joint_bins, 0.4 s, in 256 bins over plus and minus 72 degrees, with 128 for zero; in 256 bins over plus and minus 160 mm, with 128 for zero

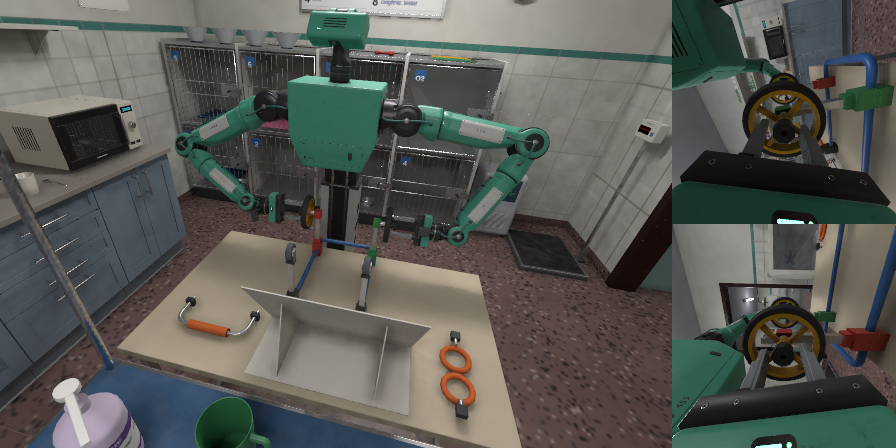R joints 9 64 -69 127 -17 31 -59, 236 -83 184, -1 100 1, 20 1 -98, 45. L joints 10 87 -74 117 0 60 94, 233 273 185, 1 -100 0, 38 1 -93, 45. Torso joints 759. Base. Camera 1204 250 761, -84 -17 -52, -23 97 5

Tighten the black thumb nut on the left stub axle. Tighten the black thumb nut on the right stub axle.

114 125 145 128 113 131 76 104 129 128 127 128 128 128 205 104 128 128 128 128
